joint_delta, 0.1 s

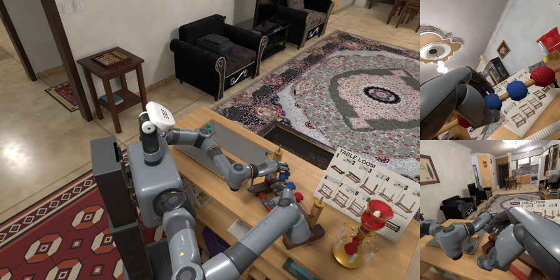R joints 106 122 -94 121 163 -58 -9, 430 -251 379, -24 71 -66, 88 45 17, 55, tips 17 11 124, 27 82 124, 6 83 124, -13 40 66. L joints 58 26 -71 105 -22 -78 93, 602 -109 268, 73 -18 -66, -67 0 -74, 33, tips 16 -22 123, 26 -71 125, 6 -72 124, -13 -42 56. Torso joints 571. Base. Camera -23 -766 1223, 28 70 -66, 94 -35 2

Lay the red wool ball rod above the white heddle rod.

R500500500500500500500499t500500500i500500500r500500500 L500500500497500503501485t503473492i499515497m500514496r500500500 B500500500
